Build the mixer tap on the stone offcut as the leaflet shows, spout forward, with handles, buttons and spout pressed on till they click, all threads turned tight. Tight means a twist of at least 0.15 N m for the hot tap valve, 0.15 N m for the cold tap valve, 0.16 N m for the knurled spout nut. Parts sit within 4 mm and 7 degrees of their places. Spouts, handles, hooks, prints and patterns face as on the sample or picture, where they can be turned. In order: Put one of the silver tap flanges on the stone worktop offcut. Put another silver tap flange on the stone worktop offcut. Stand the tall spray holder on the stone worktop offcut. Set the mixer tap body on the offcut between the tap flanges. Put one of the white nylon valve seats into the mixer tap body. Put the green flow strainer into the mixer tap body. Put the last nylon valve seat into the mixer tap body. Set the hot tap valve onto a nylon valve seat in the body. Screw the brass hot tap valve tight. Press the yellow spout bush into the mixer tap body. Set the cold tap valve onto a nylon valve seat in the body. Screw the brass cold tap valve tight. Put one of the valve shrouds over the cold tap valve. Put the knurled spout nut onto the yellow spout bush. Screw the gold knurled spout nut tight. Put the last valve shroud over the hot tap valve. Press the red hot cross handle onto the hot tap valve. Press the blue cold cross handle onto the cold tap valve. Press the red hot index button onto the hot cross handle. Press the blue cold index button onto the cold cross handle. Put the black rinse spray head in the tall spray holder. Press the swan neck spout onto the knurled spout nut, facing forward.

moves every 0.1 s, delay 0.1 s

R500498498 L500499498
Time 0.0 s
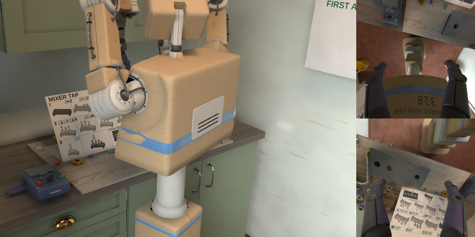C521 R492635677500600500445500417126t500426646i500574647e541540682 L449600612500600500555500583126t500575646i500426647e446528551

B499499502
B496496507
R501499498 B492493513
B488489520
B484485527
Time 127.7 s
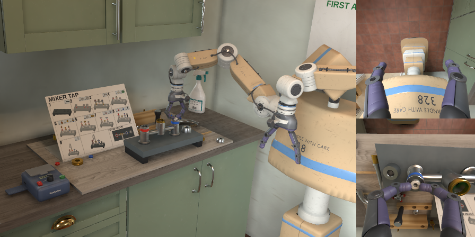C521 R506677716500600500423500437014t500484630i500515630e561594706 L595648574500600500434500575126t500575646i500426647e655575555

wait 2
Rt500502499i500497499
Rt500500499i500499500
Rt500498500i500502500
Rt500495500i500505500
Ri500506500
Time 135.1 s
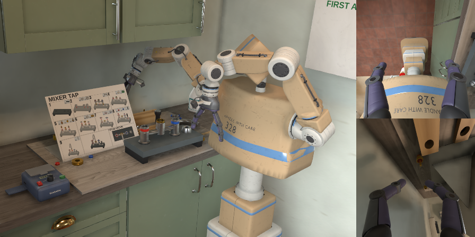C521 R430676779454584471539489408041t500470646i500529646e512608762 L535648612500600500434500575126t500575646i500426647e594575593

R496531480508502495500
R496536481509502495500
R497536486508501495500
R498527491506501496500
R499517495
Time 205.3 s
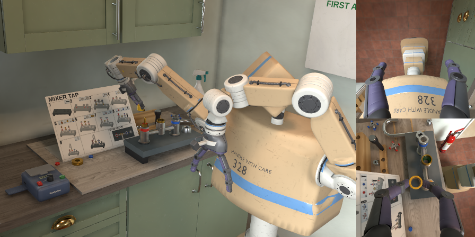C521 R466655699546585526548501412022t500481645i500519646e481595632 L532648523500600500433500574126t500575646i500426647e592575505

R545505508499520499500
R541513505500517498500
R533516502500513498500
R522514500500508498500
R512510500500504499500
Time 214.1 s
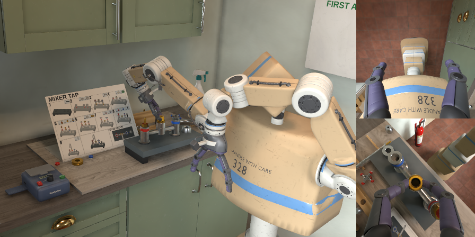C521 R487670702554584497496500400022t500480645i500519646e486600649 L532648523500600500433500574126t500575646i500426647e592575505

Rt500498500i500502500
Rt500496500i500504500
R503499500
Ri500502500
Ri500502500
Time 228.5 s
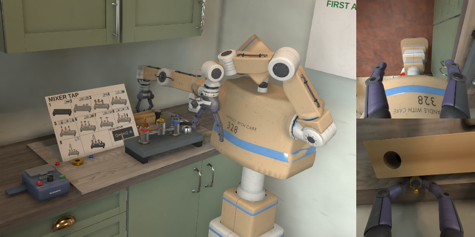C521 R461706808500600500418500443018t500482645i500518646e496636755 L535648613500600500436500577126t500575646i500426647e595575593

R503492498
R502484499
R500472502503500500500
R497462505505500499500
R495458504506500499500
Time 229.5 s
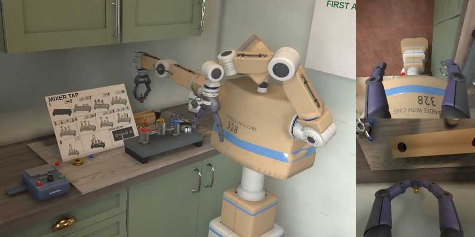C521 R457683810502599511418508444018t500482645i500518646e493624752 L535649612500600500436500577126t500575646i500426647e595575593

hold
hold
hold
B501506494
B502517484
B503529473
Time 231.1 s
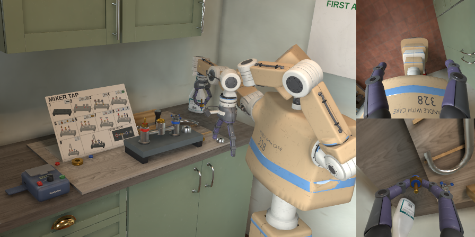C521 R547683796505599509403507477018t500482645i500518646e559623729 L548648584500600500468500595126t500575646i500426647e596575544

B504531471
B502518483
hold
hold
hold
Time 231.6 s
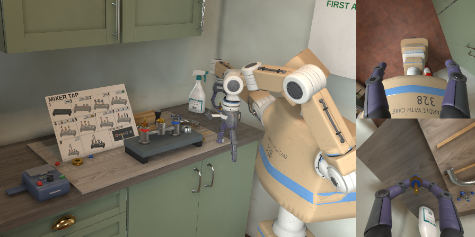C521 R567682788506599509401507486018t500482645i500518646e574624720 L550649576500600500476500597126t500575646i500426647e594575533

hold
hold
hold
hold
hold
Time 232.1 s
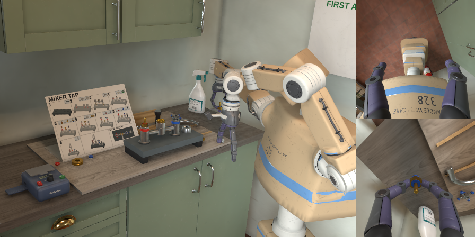C521 R567682788506599509401507486018t500482645i500518646e573623720 L550648577500600500476500597126t500575646i500426647e594575532

R502497498t500532483i500454468 L502498499
R502491497e502489500 L502492498e501494503
R502483497e503477500 L502484498e502485504
R502479497e503473500 L502480499e501480504
R502481497e502478500 L502482499e500482504
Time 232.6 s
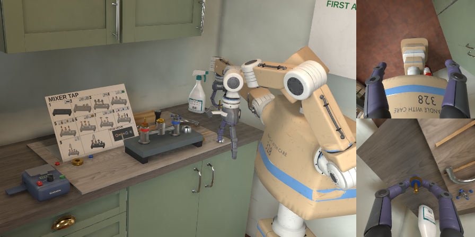C521 R567679788506599509401507486018t500482645i500518646e574618720 L550645577500600500476500597126t500575646i500426647e595572533

R501487498e501487500 L501488499e500490504
Le500497504
hold
hold
hold
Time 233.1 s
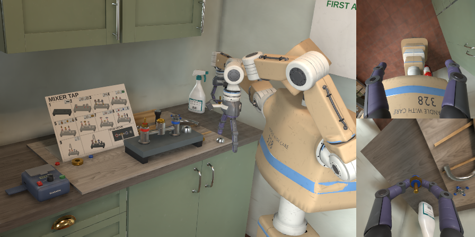C521 R567674788506599509401508486018t500482645i500518646e575611720 L549640577500600500476500597126t500575646i500426647e595566533

R498496493500496500500
R492493487499490500500 L502499499
R485490480498481499500
R480487475498473498500
R479487473498468498500
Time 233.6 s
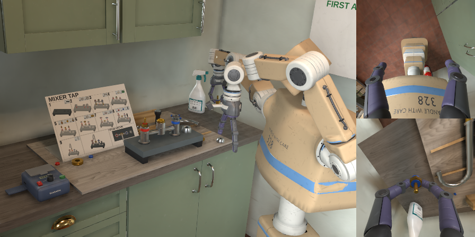C521 R561672783506599508406508466018t500482645i500518646e574604718 L550640577500600500476500597126t500575646i500426647e595566533

R479488473497465498500
R480489474497463498500
R482490476497464498500
R483491478497464498500
R483492478497464499500
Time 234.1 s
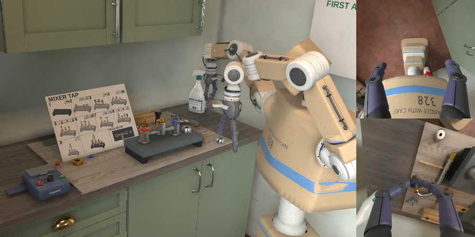C521 R550666770505600508448509415018t500482645i500518646e575589710 L550640577500600500476500597126t500575646i500426647e595566533

R484493479497464499500
R485493480497464499500
R486493480497465499500
R485493480497464499500
R486494480498464499500
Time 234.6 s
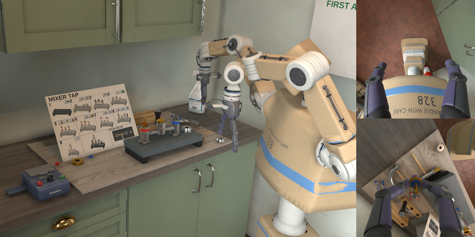C521 R540664759504600505514505401018t500482645i500518646e573582704 L550640577500600500476500597126t500575646i500426647e595566533

R486494480498464499500
R486495480498464499500
R486495480498464500500
R486495480498464500500
R486495480498464500500
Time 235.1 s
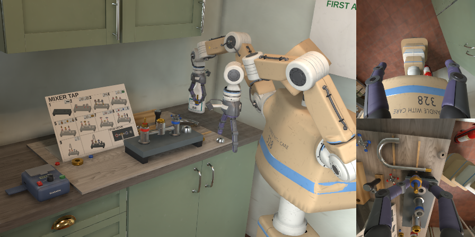C521 R532662748503600504574501433018t500482645i500518646e569577697 L550640577500600500476500597126t500575646i500426647e595566533

R485496480498464500500
R485497479498464500500
R485497479498465500500
R484497478498464500500e494500495
R484497477499463500500e497501499
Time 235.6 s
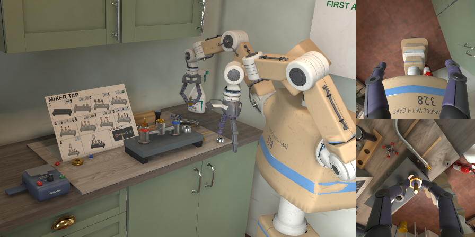C521 R523661737502600502600498495018t500482645i500518646e565574690 L550640577500600500476500597126t500575646i500426647e595566533

R484498476499464500500e497502500
R482499474498464501500e495503499
R481500472498464501500e493503498
R480502471499465501500e491504497
R482503473500470501500e489506498
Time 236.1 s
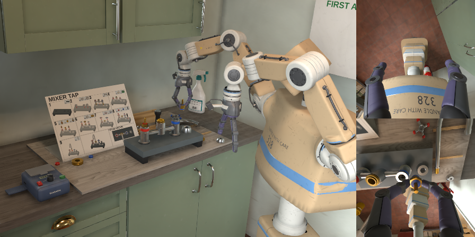C521 R512661724500600500581500559018t500482645i500518646e563574688 L550640577500600500476500597126t500575646i500426647e595566533

R487505479500478500500e491507500
R493506487499486500500e493507503
R497503494
R500500498500499501500
R502498499500500501500
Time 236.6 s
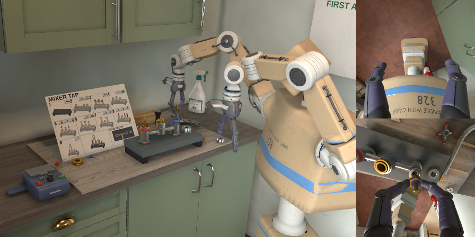C521 R506664716500600500560500580018t500482645i500518646e560576688 L550640577500600500476500597126t500575646i500426647e595566533

hold
hold
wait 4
R501498500
hold
hold
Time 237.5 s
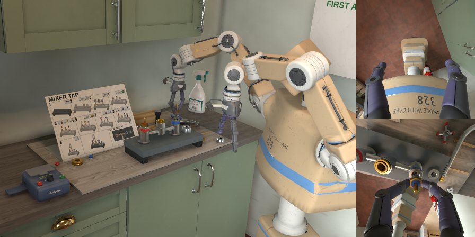C521 R506664716499600500560500580018t500482645i500518646e560576688 L550640577500600500476500597126t500575646i500426647e595566533

hold
R502499499
R502501499
R502503499
R502503499e497506505
R502503499e498506506
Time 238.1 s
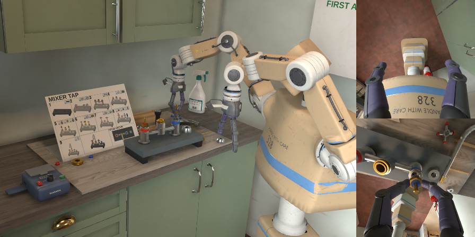C521 R506666716500600500560500580018t500482645i500518646e560577689 L550640577500600500476500597126t500575646i500426647e595566533

R502503499e497506505
R502503498e497506505
R502503499e497506505
R502503499i500454467e497505504
R502503499e496506504
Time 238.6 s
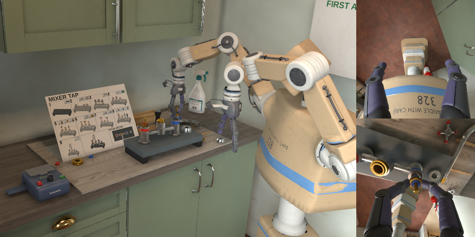C521 R506668716499600500560500580018t500482645i500518646e560579692 L550640577500600500476500597126t500575646i500426647e595566533

R501503499e496506504
R501503499e496506504
R502503499e497506504
R502503499e497506503
R502503499
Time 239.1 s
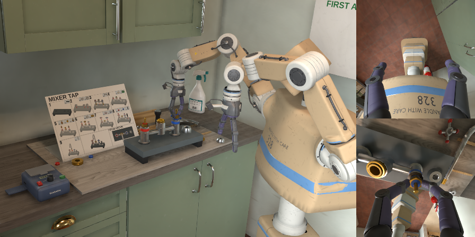C521 R506671716500600500560500580018t500482645i500517646e560581694 L550640577500600500476500597126t500575646i500426647e595566533

R502503499
R502502499t500532483
R502498499
hold
hold
hold
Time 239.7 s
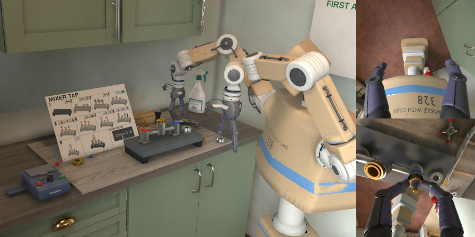C521 R506673716499600500560500580018t500482645i500517646e560582695 L549640577500600500476500597126t500575646i500426647e595566533

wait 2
R502498499500503500500
R502498499500522500500
R502498499500542500500
R502498499500551500500
R502498499500552500500
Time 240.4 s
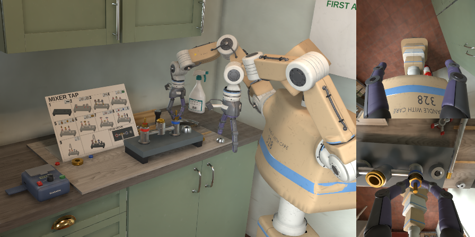C521 R506673716500600500582500557018t500482645i500517646e560583696 L549640577500600500476500597126t500575646i500426647e595566533

R502498499500553500500
R502498499500553500500
R502498499500554500500
R502498499500554500500
R503498499500553500500
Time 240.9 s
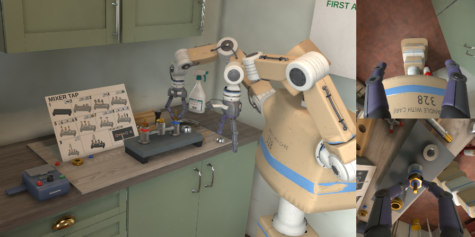C521 R506673716500600500593500462018t500482645i500517646e560587700 L549640577500600500476500597126t500575646i500426647e595566533

R503498500500553500500
R503498500500552500500
R503498499500553500500e497505501
R503498499500553500500e497501498
R503498499500553500500e497499497
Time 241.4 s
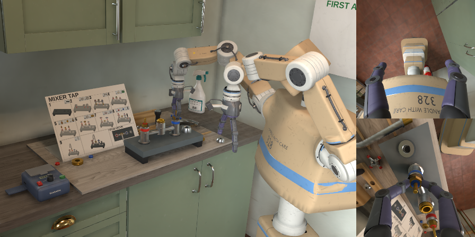C521 R506673716500600500519500402018t500482645i500517646e560591703 L549640577500600500476500597126t500575646i500426647e595566533

R503498499500553500500
R503498499500553500500e497502499
R503498500500553500500e497500498
R503498499500554500500e497500498
R503498499500554500500e497501498
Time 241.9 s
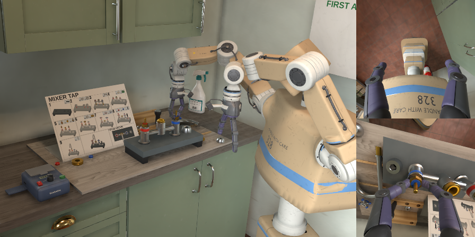C521 R506673716500600500429500430018t500482645i500517646e560591703 L549640577500600500476500597126t500575646i500426647e595566533

R503498499500554500500e497501498
R503498499500553500500e497501498
R503498499500552500500e498500498
R503498499500552501500e498500498
R502498499500550501500t500525488i500463478
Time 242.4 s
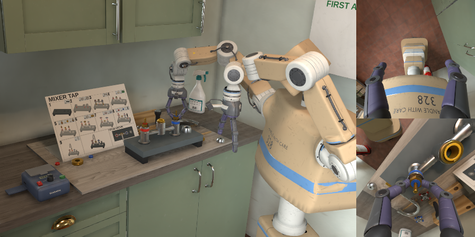C521 R506673716500600500402500522018t500482645i500517646e560591703 L549640577500600500476500597126t500575646i500426647e595566533

R502497499499531500500t500509497i500486495
R502497499499511500500t500499500i500501500
Rt500497500i500503500
Rt500495500i500504500
Rt500494500i500506500
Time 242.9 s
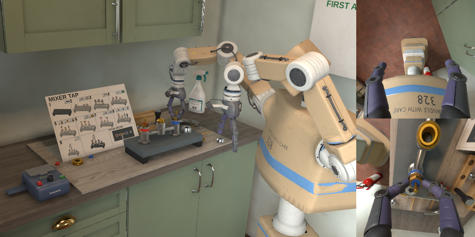C521 R506673716500600500423500564024t500480646i500520647e560592703 L550640577500600500476500597126t500575646i500426647e595566533

Rt500496500
Ri500503500
R502498499501496500500
R502498499501478500500
R502498499500458500500
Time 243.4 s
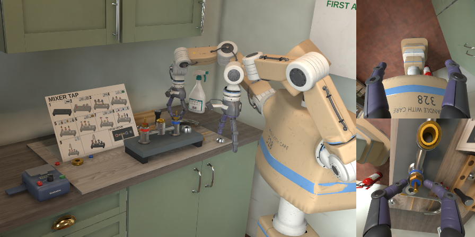C521 R506672716500600500422500562034t500474646i500526647e560591703 L549640577500600500476500597126t500575646i500426647e595567533

R502498499500449500500
R502498499500446500500e498490491
R502498499500446500500
R502498499500446500500
R502499499500447500500
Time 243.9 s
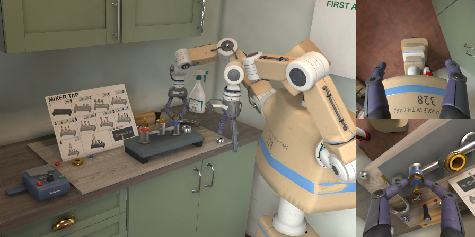C521 R507672716500600500403500477034t500474646i500526647e560587700 L550640577500600500476500597126t500575646i500426647e595566533

R501498499500446500500
R501498499500447501500
R502498499500446501500
R502498499501446500500
R502498499501447500500e496497494
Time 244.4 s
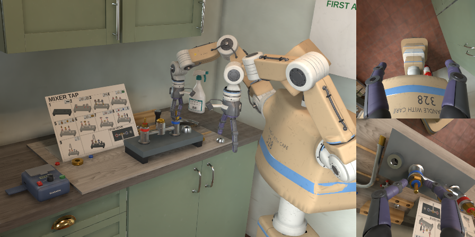C521 R506672716500600500468500405034t500474646i500526647e560583696 L550640577500600500476500597126t500575646i500426647e595566533

R502498499500448500500e498501499
R502498499500448500500e498502501
R501499499500447500500e498502500
R501498499500446500500e498502500
R502498499500446500500
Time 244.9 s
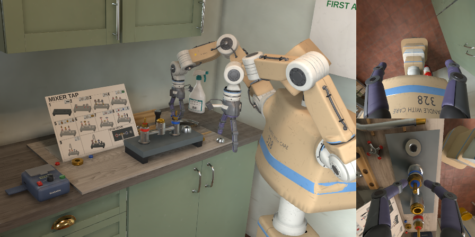C521 R507672716500600500562500422034t500474646i500526647e560581694 L550640577500600500476500597126t500575646i500426647e595566533

R502498499500446500500e498501499
R502498499501446501500e499502501
R501498499500446501500e499503501
R502498499500446500500e497503500
R501498499501446500500e497503501
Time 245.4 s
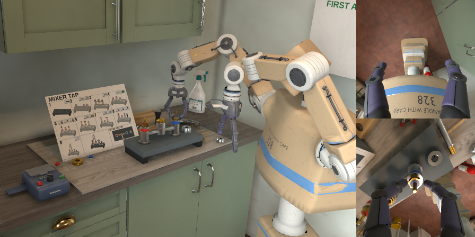C521 R507672716500600500599500511034t500474646i500526647e560581694 L550640577500600500476500597126t500575646i500426647e595566533

R501498499501447500500
R502499499500446500500e497501499
R502498499500445500500e498503501
R502498499500450500500
R502498499500469500500
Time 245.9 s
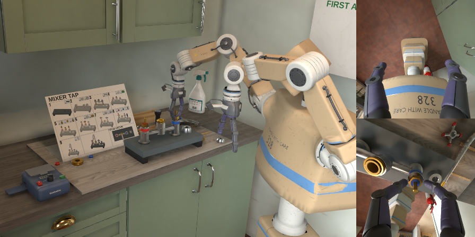C521 R507672716500600500543500590034t500474646i500526647e560581694 L550640577500600500476500597126t500575646i500426647e595566533

hold
hold
Rt500505500i500494500
Rt500503500i500495499
Rt500513496i500480493
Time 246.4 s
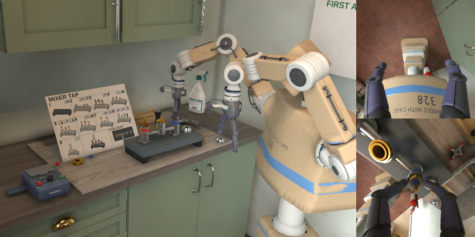C521 R507672716500600500517500598032t500476646i500525647e560580693 L550640577500600500476500597126t500575646i500426647e595567533

Rt500504500i500495500
Rt500501500i500499500
Rt500513495i500481492
Rt500526487i500463479
Rt500531483i500456471
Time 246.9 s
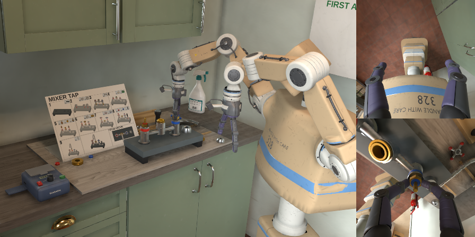C521 R507672716500600500518500598020t500481645i500518645e560580693 L550640577500600500476500597126t500575646i500426647e595567533

Ri500457472
Rt500531483i500457472
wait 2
R501498499500522500500
R501498499500544500500
R502498499500552501500
R502498500500552501500
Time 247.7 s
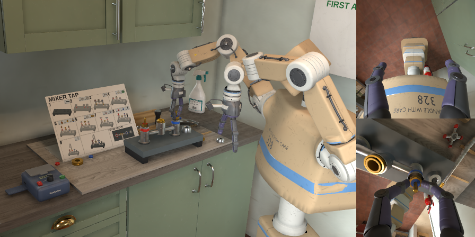C521 R507673716500600500557500582019t500482644i500517645e560582694 L550640577500600500476500597126t500575646i500426647e595566533

R502498500500552500500
R502498500500553500500
R502498500500554500500
R502498500500554500500
R502498500500553500500
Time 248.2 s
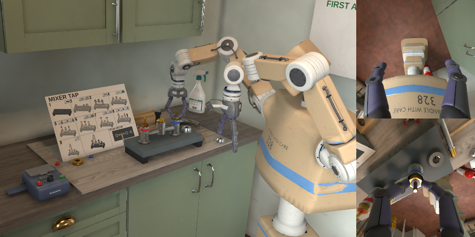C521 R506673716499600500600501498019t500482644i500517645e561586699 L549640577500600500476500597126t500575646i500426647e595567533

R503498500500553500500e496512508
R503498500500554500500
R503498500500554500500
R503498500500554500500e496504499
R504498500500554500500e496500497
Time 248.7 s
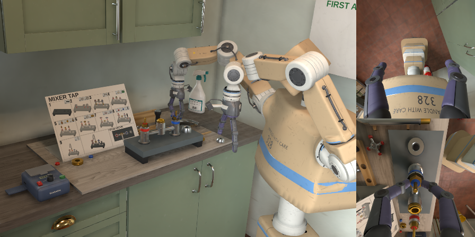C521 R506673716499600500553500415019t500482644i500517645e560591703 L549640577500600500476500597126t500575646i500426647e595566533

R504498500500553500500e497500498
R504498500500553500500e496501498
R504498499500553500500e496501498
R504498499500552500500e496501498
R504498499500554500500e496501498
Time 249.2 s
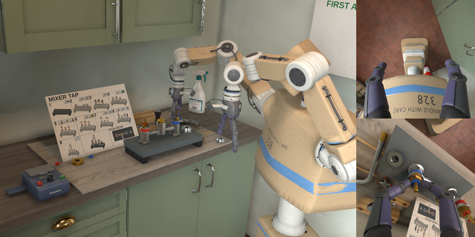C521 R506673716499600500458500409019t500482644i500517645e560591703 L549640577500600500476500597126t500575646i500426647e595566533

R503498499499554500500e496501498
R503498499499552500500e496500498
R503498499500552500500
R503498499500553500500e497502499
R503498499500554500500e497499497
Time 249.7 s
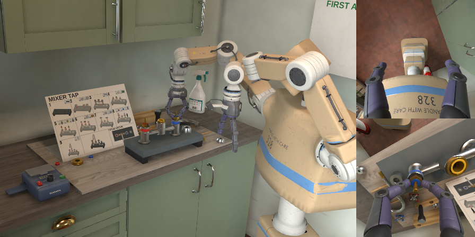C521 R506673716500600500401500486019t500482644i500518645e560591703 L550640577500600500476500597126t500575646i500426647e595566533

R502498498500553500500
R502498498500550500500t500523489i500465481e496500497
R502497498500530500500t500508497i500487495
R502497499500511500500t500499500i500501500
R502497499t500497500i500503500
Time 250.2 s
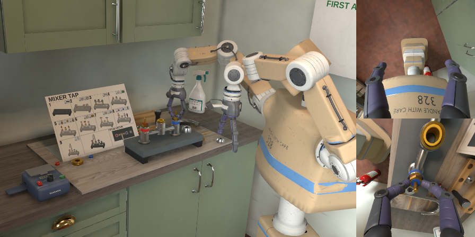C521 R507673716500600500420500560020t500481645i500518645e560591703 L550640577500600500476500597126t500575646i500426647e595566533

Rt500497500i500503500
hold
hold
Ri500501500
R501498499500496500500t500498500i500502500
R501498499500477500500t500497501i500503501
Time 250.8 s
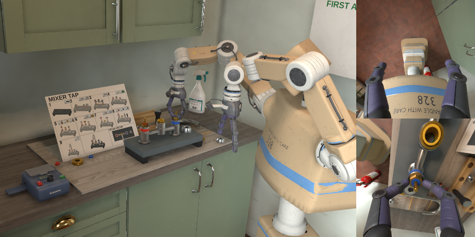C521 R507672716500600500420500560027t500478645i500522646e560591703 L550640577500600500476500597126t500575646i500426647e595566533

R502499499500457500500
R503499499500448500500t500498501
R502498499500448501500i500501500
R502498498500447500500
R502498499501447500500
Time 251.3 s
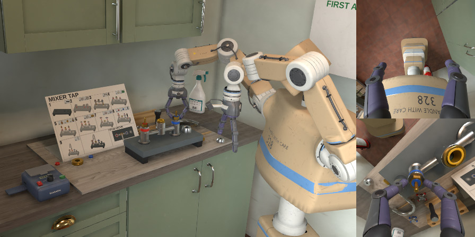C521 R506673716500600500400500491033t500475646i500525646e561587701 L550640577500600500476500597126t500575646i500426647e595566533

R501498499500446500500
R501498499500447500500e497491489
R502498499500446500500
R502498499500447500500
R502498499500447500500e497499495
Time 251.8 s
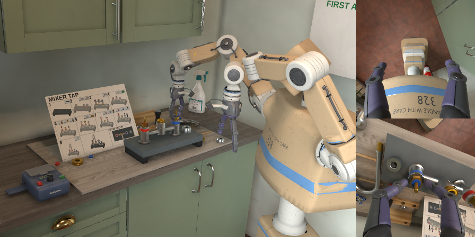C521 R506672716500600500454500411034t500474646i500525646e560582695 L550640577500600500476500597126t500575646i500426647e595566533

R502498499500446500500e498501499
R502498499500447501500
R502499499500447501500e499502500
R502498499501446500500e498504501
R501498499501447500500
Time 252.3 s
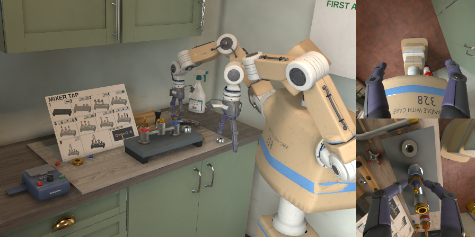C521 R507673716500600500551500414034t500474646i500525646e560581694 L550640577500600500476500597126t500575646i500426647e595566533

R501498499500446500500e497501499
R502498499500446500500e498503503
R501498499500447500500e498503502
R501498499500447500500
R502499499500446500500e498502499
